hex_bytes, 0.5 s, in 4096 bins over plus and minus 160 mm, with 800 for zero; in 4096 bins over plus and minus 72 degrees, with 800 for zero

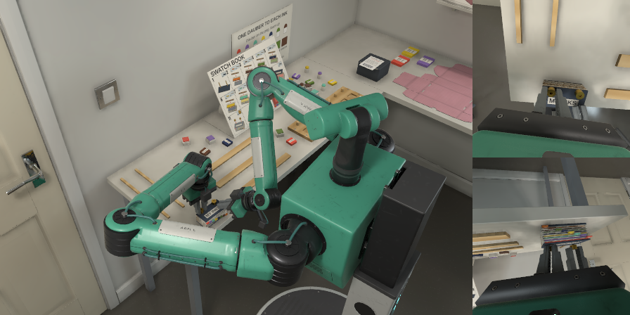R -52 1202 1059, -72 57 39, -47 0 -88, 4. L -124 1197 1038, 0 100 0, 75 0 67, 17. Base. Camera 2055, 0 68 74, 100 0 0

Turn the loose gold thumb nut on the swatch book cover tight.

800800800800800800EF7802804802806800EA9EAC800800800
